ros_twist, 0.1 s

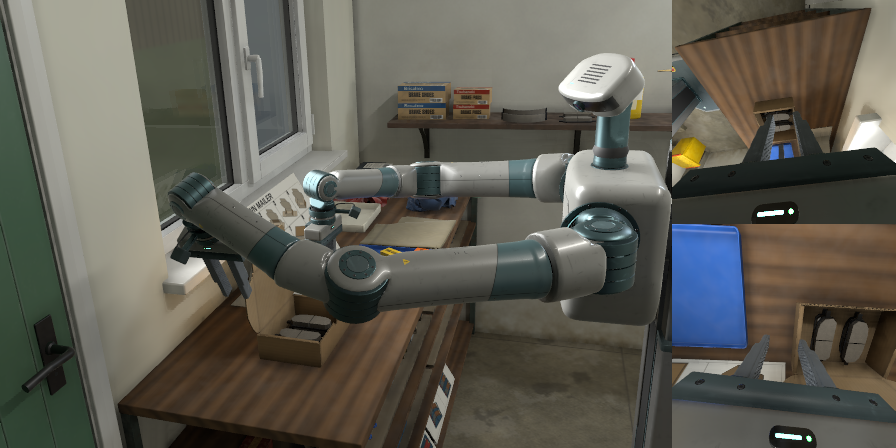R 702 -97 99, 1 0 -100, 11 99 0, 54. L 764 271 245, -1 -42 -91, 100 -2 0, 35. Base. Camera 166 1353 821, 31 -89 -34, -95 -31 -6

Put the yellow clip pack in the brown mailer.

right_twist: {linear: {x: -0.045, y: -0.224, z: -0.010}, angular: {x: 0.02, y: 0.01, z: -0.27}}
right_gripper: {position: 0.054}
left_twist: {linear: {x: 0.000, y: 0.000, z: 0.000}, angular: {x: 0.00, y: 0.00, z: 0.00}}
left_gripper: {position: 0.035}
cmd_vel: {linear: {x: 0.000, y: 0.000}, angular: {z: 0.00}}
